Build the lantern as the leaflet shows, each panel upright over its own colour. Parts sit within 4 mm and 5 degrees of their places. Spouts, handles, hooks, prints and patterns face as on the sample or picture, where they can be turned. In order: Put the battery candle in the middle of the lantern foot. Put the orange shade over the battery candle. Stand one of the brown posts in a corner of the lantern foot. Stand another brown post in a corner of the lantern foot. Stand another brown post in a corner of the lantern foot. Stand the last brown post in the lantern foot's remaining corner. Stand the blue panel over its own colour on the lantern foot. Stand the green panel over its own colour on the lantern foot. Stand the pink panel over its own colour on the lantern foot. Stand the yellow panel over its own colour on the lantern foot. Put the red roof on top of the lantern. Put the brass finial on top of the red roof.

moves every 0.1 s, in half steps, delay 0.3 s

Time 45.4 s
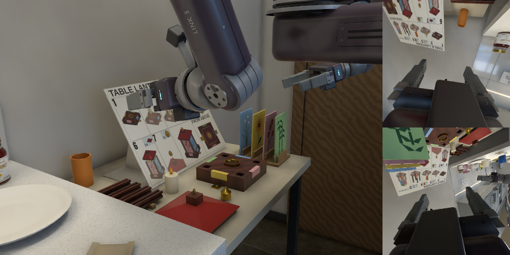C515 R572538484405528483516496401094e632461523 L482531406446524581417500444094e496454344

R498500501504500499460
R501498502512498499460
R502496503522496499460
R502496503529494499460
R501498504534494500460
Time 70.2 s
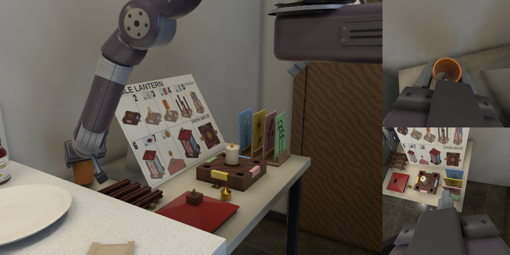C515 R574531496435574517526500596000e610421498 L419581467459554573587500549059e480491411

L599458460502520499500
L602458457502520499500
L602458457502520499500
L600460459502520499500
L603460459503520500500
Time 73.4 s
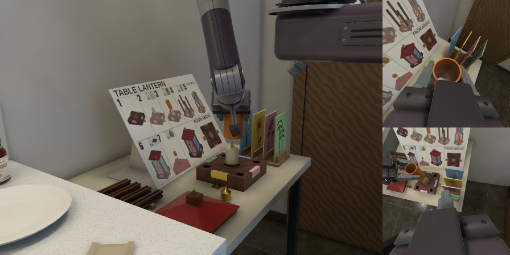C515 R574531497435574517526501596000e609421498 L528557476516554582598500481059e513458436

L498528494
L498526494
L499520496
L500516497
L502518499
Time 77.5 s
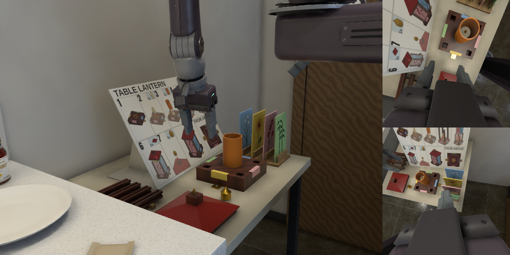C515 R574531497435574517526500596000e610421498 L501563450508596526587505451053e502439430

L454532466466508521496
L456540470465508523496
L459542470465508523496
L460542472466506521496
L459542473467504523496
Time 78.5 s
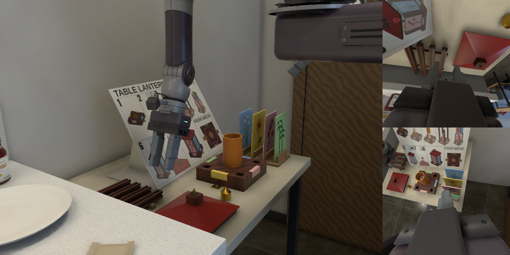C515 R574531497435574517526500596000e610421498 L477580434475591467579500439033e501461443

hold
hold
hold
L499512498
L495528496
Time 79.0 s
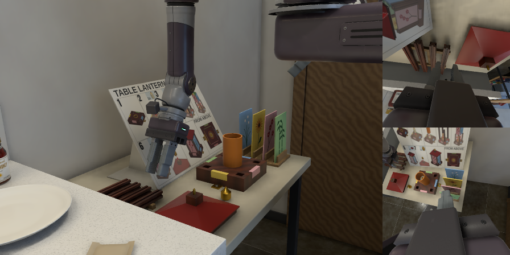C515 R574531496435574517526500596000e610421498 L475581433471588463579500439028e502463444

L492544496
L491552494
L493548493
L495538493
L498524497
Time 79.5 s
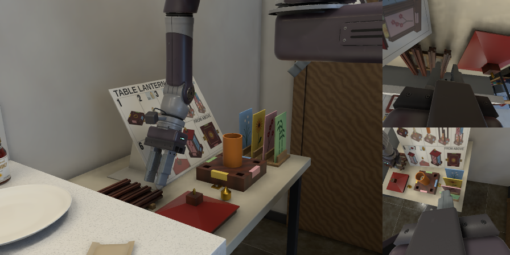C515 R574531497435574517526500596000e610421498 L473590432471588462579500439028e500472443

L500514497
L500506497
hold
hold
L500498500500498500472
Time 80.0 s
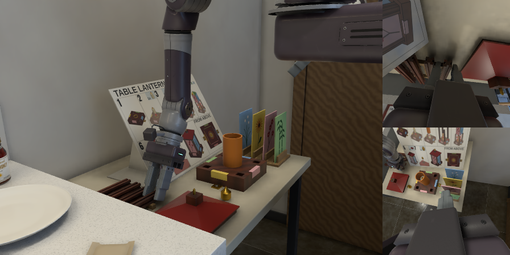C515 R574531497435574517526500596000e610421498 L472596431471588463579500439028e500479442

hold
L502498499500500500500
hold
hold
L500490497
L502478499
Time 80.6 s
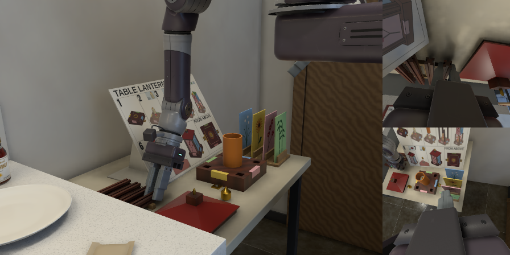C515 R574531497435574517526500596000e610421498 L472596432471588463579500439017e500479442

L504462502503500498500
L507450507507500495500
L513446518514500492500
L521448529521500488500
L528452539527502483500
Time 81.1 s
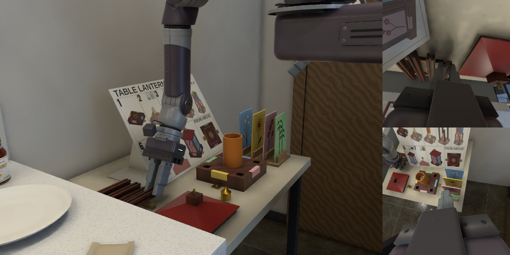C515 R574531497435574517526500596000e610421498 L473591432472589464579501439017e499471442

L530454542531502481500
L531452544532500480500
L532452546534500479500
L535454546534500479500
L536458548534500479500
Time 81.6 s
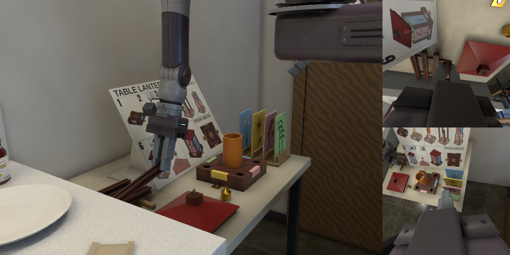C515 R574531497435574517526501596000e610421498 L479578442483598486579504438017e499453439

L540462550533500477500
L546466551533500477500
L547468553533500477500
L547468553532500475500
L547468550532500475500
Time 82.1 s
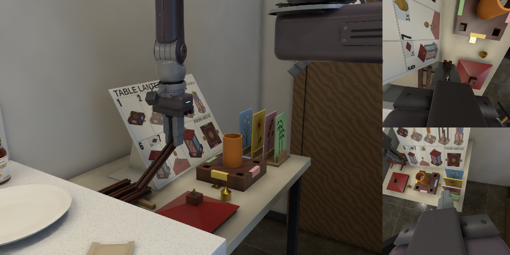C515 R574531497435574517526500596000e610421498 L488566455502599515580507440017e495441438

L549466551532500475500
L549468551532500475500
L549470549532502475500
L550468550530500474500
L552468549530500474500
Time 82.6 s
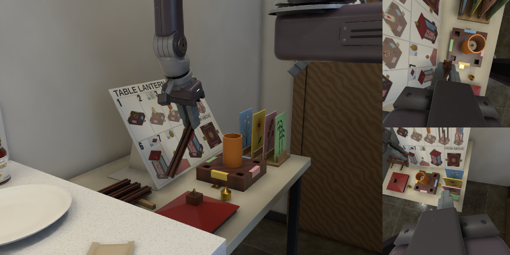C515 R574531496435574517526500596000e610421498 L501558469522588542581507442017e495440438

L552474546530500474500
L553478544530500474500
L554484542529500475500
L552488539525500477500
L538492530521500481500
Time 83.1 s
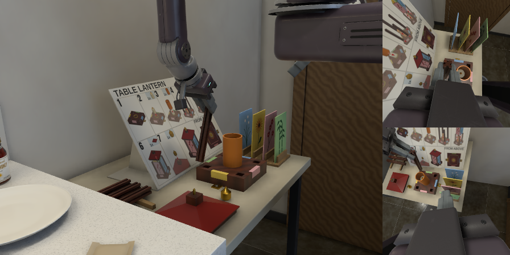C515 R574531497435574517526500596000e610421498 L514551482541567562582503443017e495445441

L524494517514500488500
L512498506
L504498499503500498500
hold
hold
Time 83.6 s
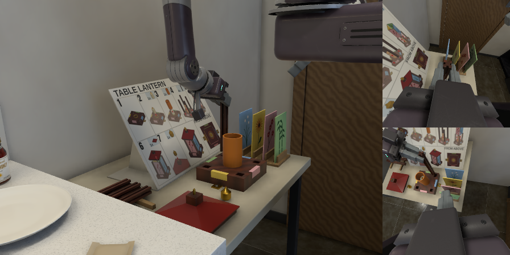C515 R574531497435574517526501596000e610421498 L524549490550548572582500443017e497453445

L500506497
L500514497
L500518497
L500516497
L500516497
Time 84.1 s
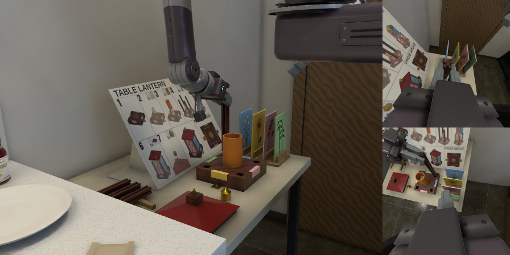C515 R574531497435574517526500596000e610421498 L524550490551547572582500442017e497455445

L500514497
L500512497
L503514498500500503500
hold
hold
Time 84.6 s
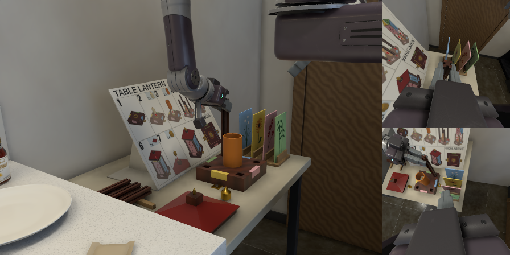C515 R574531496435574517526500596000e610421498 L524553490551546573582500442017e496459445

L500506500
hold
hold
L502512499498500501500
L502520499
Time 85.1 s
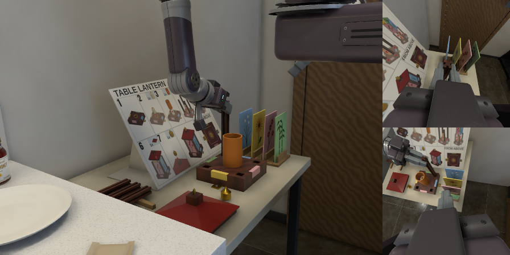C515 R574531497435574517526501596000e609421498 L524555490551547572582501442017e496460445

L502528496
L502530496
L503526498
L503520498
hold
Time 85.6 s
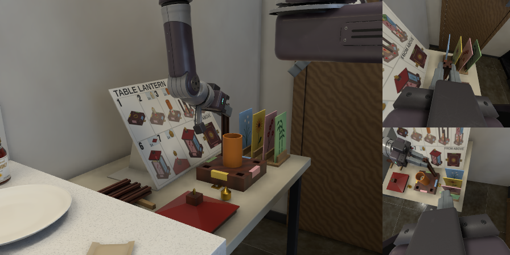C515 R574531496435574517526500596000e609421498 L524558490551546573582501442017e496464445

hold
L503506498
L502504499
L500502497
hold
